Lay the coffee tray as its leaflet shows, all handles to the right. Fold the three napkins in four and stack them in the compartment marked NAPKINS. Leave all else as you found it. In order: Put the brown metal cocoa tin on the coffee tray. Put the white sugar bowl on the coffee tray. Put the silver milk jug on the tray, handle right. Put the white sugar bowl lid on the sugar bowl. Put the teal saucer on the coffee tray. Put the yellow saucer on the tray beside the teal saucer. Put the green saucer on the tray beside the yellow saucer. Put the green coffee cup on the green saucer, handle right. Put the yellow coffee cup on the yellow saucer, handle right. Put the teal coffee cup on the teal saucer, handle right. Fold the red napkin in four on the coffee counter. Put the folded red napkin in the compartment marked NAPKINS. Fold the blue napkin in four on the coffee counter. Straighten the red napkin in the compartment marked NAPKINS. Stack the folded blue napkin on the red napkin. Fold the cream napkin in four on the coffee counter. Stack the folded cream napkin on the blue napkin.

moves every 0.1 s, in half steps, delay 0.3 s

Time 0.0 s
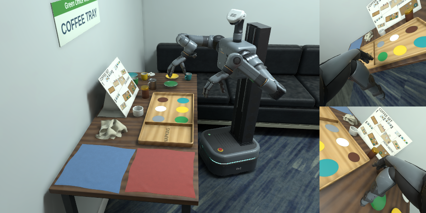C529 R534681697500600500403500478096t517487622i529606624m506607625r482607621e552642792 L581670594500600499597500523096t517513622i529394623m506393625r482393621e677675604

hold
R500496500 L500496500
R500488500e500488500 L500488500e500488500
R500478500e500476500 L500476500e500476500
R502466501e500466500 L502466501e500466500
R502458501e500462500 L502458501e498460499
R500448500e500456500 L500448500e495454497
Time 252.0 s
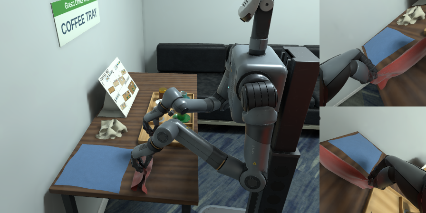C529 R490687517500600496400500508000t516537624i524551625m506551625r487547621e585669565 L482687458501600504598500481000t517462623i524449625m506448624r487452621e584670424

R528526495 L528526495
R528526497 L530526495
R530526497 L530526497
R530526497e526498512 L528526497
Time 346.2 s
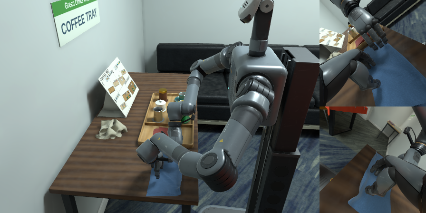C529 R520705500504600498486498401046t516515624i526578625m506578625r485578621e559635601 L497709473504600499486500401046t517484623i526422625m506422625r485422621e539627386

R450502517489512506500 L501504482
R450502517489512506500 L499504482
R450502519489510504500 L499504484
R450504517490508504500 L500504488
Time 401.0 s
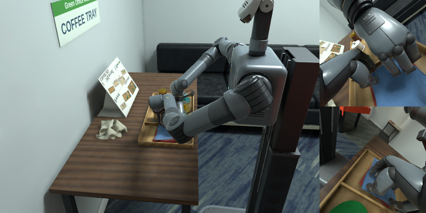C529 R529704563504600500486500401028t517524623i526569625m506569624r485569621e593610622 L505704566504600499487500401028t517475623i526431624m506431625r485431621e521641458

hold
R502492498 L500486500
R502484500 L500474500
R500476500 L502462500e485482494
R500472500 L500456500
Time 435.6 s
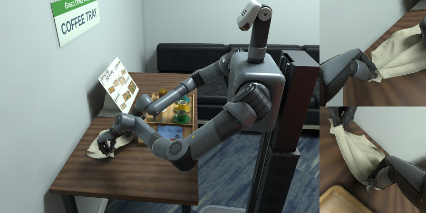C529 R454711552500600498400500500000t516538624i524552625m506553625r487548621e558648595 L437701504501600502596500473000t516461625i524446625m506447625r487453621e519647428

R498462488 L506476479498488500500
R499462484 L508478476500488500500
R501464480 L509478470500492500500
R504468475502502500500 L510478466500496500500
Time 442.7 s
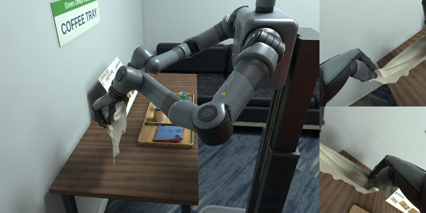C529 R456637518500600498401500513000t516537624i524552625m506553625r487548621e543598582 L448635464501600502599500486000t516461625i524445625m506447625r487453621e534593393

R484550503 L485530505
R484552503 L483532505
R484552503 L483534505500498502500
R486552502 L487534504
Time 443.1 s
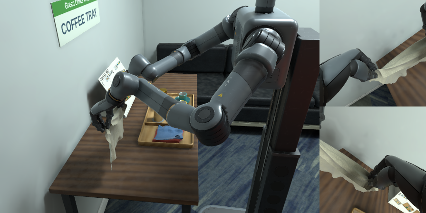C529 R453646518500600498401500513000t516537624i524552625m506553625r487548621e543600579 L445640465501600501599499486000t516461625i524445625m506447625r487453621e533595396

R488550502e498506486 L489532504
R492544501 L492530501
R496538501 L496528501
R502534502 L502526500
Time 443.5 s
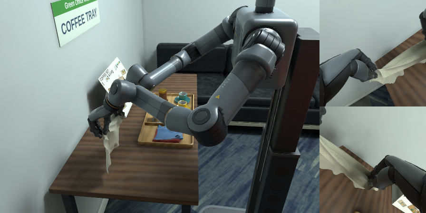C529 R449657518500600498401500513000t516537624i524552625m506553625r487548621e543603575 L442648466500600501599500487000t516461625i524445625m506447625r487453621e532598399

R508528501 L510524500
R516526501 L518524497
R524526498 L524522496
R528524497 L530522495
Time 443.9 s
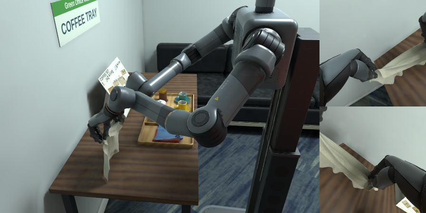C529 R449665518500600498401500513000t516537624i524552625m506553625r487548621e543604573 L442654466500600502599500487000t516461625i524445625m506447625r487452621e533600401

R528522499 L534524494
R528522499 L532524495e520504484
R528522497 L530524495
R526522498 L530526495
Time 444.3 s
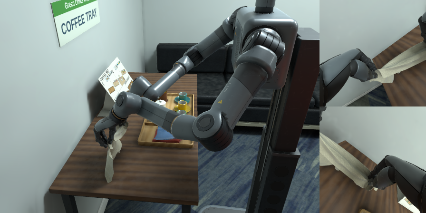C529 R454670518500600498401500513000t516537624i524552625m506553625r487548621e546607573 L447659465500600502599500487000t516461625i524445625m506447625r487453621e536603399

R526522498 L530524495
R526520498 L532526495
R526520498e512506508 L534526494
R528520497 L535526494
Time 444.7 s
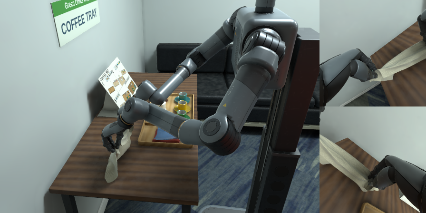C529 R460675517500600498401500513000t516537624i524552625m506553625r487548621e550610575 L454665464500600502599500487000t516461625i524445625m506447625r487453621e541604397

R530520497 L535526494
R530520497 L536528496
R532520497 L538528496
R530518497 L540528495
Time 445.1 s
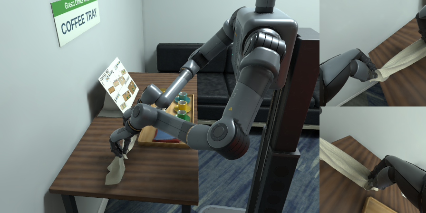C529 R466680516500600498401500513000t516537624i524552625m506553625r487548621e553612576 L461671463500600502599500487000t516461625i524445625m506447625r487453621e546606395

R532520497 L539528493
R530520497 L537528494
R530520497 L538528496e525504492
R530518497 L538528496e525502492
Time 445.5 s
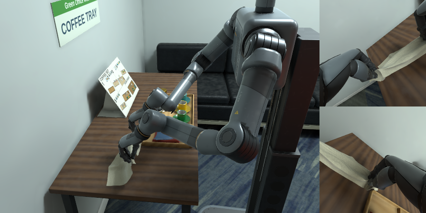C529 R472684515500600499401500513000t516537624i524552625m506553625r487548621e557615577 L470677462500600502599500487000t516461625i524445625m506447625r487453621e552609393

R530518497 L537528494e527504493
R528518497 L535528494e528506495
R528518497 L535528494e526508498
R526518498 L534528494e526508498
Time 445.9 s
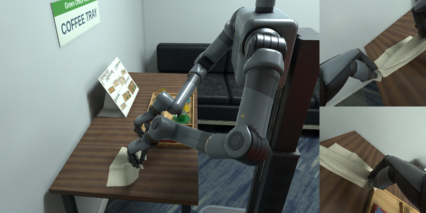C529 R479688515500600498401500513000t516537624i524552625m506553625r487548621e561617578 L478683461500600502599500487000t516461625i524445625m506447625r487453621e558610391

R524518498 L532528497e524506500
R522520498 L528526495e520506501
R520518497 L526526496e520506501
R518518497 L522526496e519506503
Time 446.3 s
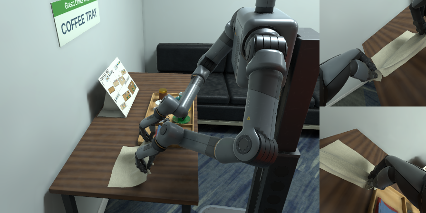C529 R485692514500600498401500513000t516537624i524552625m506553625r487548621e565619578 L486690460500600502599500486000t516461625i524445625m506447625r487452621e564612391

R516516497 L520524497e517506503
R514518498 L516524499e513508504
R510518498 L514524498e511508504
R506518499 L510522498e509506505
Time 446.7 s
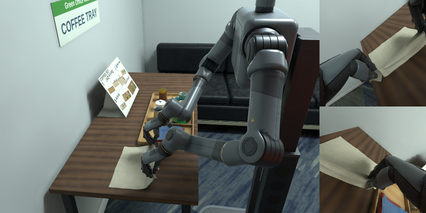C529 R489697513500600499401500513000t516538624i524552625m506553625r487548621e568620578 L491695459500600501599500486000t516461625i524445625m506447625r487453621e569613391

R504518499 L506520499e505506507
R502518500 L500520500e504508510
R500518502 L498522500e500510510
R496520503 L496522501e498510511
